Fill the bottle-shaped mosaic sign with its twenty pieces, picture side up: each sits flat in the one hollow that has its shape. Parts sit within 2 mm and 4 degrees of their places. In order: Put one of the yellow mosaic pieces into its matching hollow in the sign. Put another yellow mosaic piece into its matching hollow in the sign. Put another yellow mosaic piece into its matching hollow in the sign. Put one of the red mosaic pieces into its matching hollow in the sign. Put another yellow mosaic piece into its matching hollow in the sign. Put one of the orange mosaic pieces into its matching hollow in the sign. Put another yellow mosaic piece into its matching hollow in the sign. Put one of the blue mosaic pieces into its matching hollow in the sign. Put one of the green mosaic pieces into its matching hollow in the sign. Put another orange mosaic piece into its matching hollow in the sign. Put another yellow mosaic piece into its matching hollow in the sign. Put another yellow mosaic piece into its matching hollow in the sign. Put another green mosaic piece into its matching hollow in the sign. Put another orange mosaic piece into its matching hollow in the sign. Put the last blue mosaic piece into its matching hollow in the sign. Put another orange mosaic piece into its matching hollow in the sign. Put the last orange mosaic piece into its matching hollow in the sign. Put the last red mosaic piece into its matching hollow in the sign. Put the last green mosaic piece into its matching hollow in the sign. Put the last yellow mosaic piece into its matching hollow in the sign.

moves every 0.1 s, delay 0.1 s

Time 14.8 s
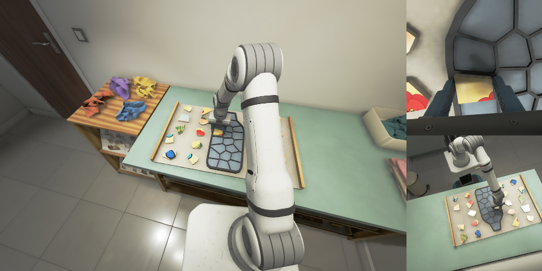C552 R520678399500600500598500481057e529547340

hold
R500493500
R500486500
R498482504500502500500
R496483511500506500500
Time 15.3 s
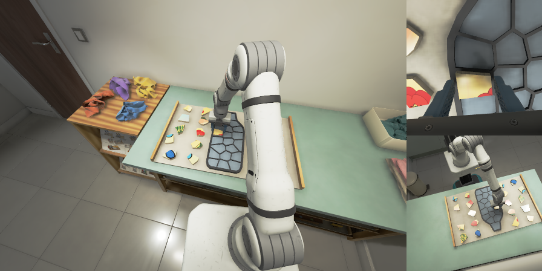C552 R520674400500600501598500480057e530545338

R492486522500511500500
R488489533500515500500
R483493546500521500500
R480496555500526501500
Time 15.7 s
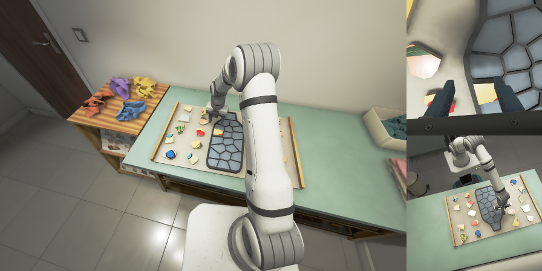C552 R515669414500600500591500458057e527551343

R479500559500527501500
R479503558500527500500
R482506549501523500500
R486509539501518500500
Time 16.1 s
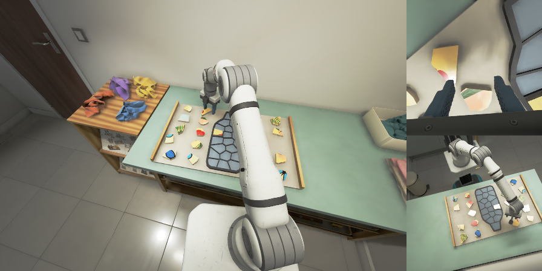C552 R506670437500600499568499427057e523572355

R491508526501512501500
R494507515501507501500
R497504507501504500500
hold
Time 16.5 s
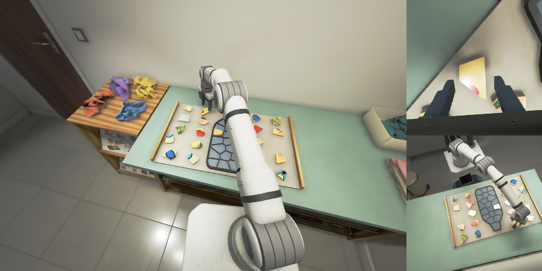C552 R503673446500600500558500418057e522584359

hold
hold
hold
hold
R500506500
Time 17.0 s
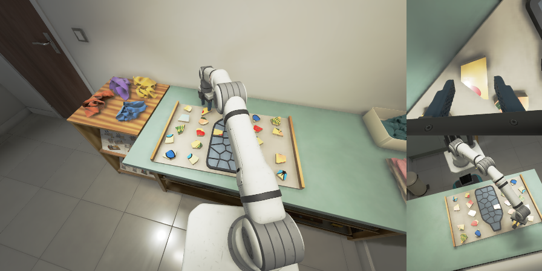C552 R503673446500600500558500418057e522584359

R499512500
R499515500
R499513500
R500510500
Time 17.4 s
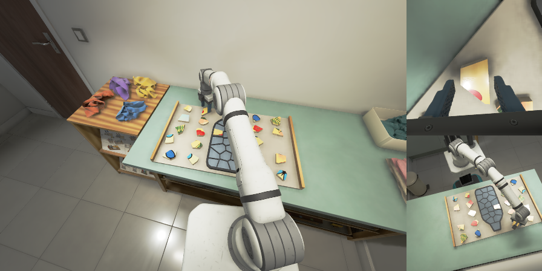C552 R503678446500600500558500418057e521587360

R500507500
R500504500
hold
hold
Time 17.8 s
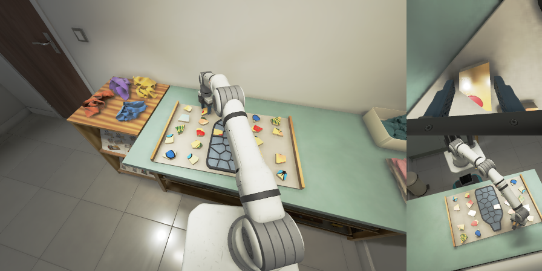C552 R503681446500600500558500418057e521589360

R500500500500499501470
hold
R501500500500500500500
hold
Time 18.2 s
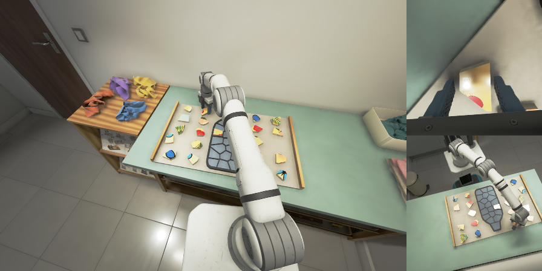C552 R503681446499600500558501419051e521589361

hold
hold
hold
hold
R500492499
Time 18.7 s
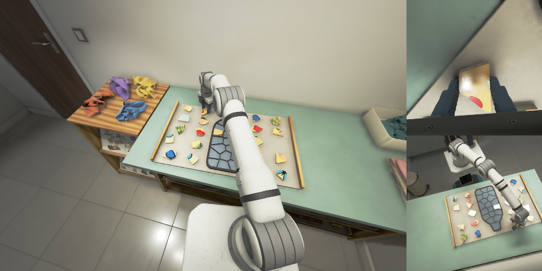C552 R503681446499600500558501419043e521589361

R500484499
R502478496500499500500
R506479491500497500500
R512482482500494500500
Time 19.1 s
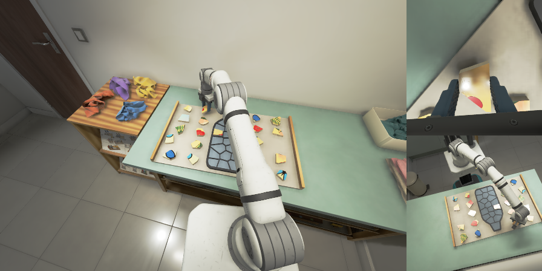C552 R504673444499600500560501420043e522581358

R517486473500492500500
R523491464499489500500
R528494457499486500500
R530497454500485500500
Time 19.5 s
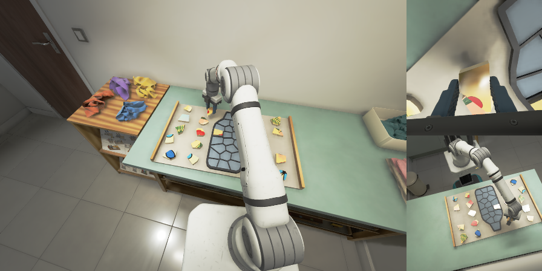C552 R514669429499600500572501431043e527562350

R530499454500485500500
R530500454499485499500
R530500454499485499500
R530499453499485500500
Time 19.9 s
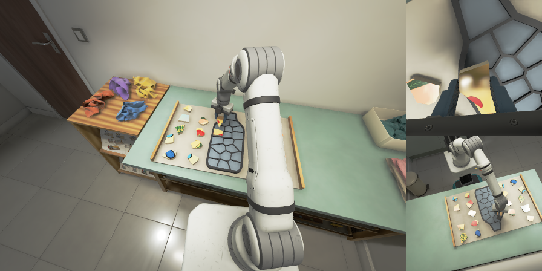C552 R527669409499600501586501449043e534547340

R530500454499485500500
R529502454500485500500
R528503455500485499500
R525505462499487499500
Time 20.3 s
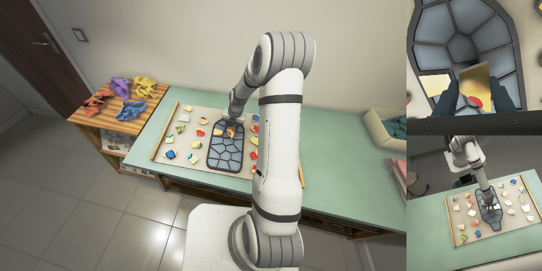C552 R540670390499600501595501470043e541537331

R520507471499490500500
R513507481499494500500
R508505488500496500500
R503503494
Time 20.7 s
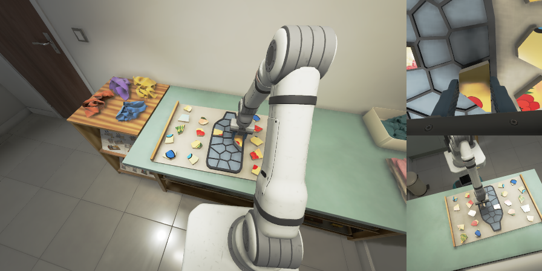C552 R546672380499600500598501481043e544536329

hold
hold
hold
R500504500
R500508500
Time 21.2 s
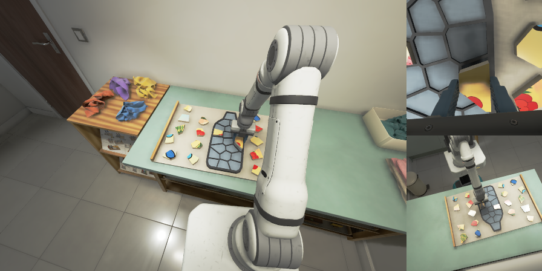C552 R546673380499600500598501481043e544536330

R500510500
R500509500
R500506500
R500504500
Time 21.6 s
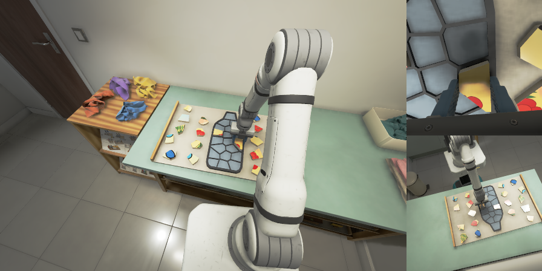C552 R546677380499600500598501481043e545538332

R500503499
R500502499500500500514
R500500500500500500506
R500500500
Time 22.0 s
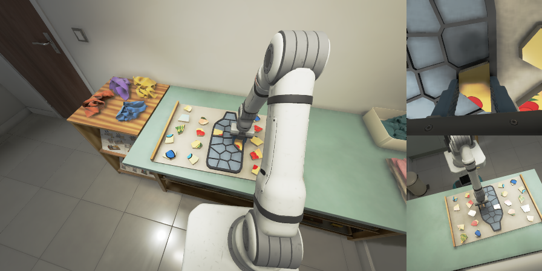C552 R546678380499600500598501481048e545539333

hold
hold
hold
R500493500
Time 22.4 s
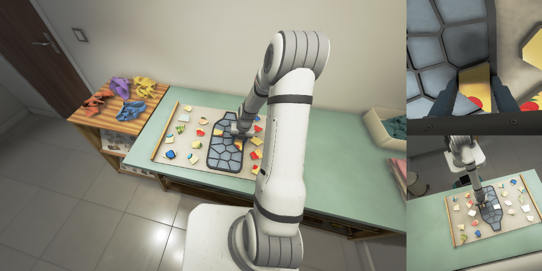C552 R546678380499600500598501481049e545539333

R501486500500501500500
R504483500500504500500
R508483501500508500519
R517486503500514500500
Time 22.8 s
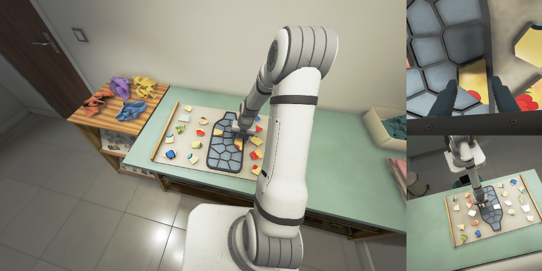C552 R548672380499600500597501475053e545535328

R526489504500521500500
R535495505500530500500
R540500507500535500500
R537504506499532500500
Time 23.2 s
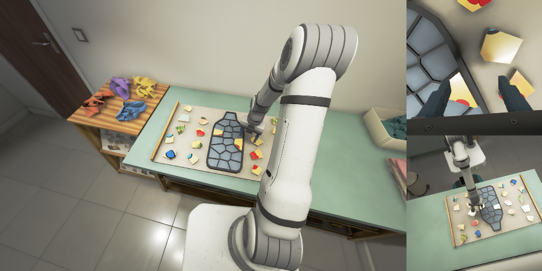C552 R562669383499600501578501438068e553535328

R529507504499525499500
R519508503500517499500
R511507502501510500500
R506504501
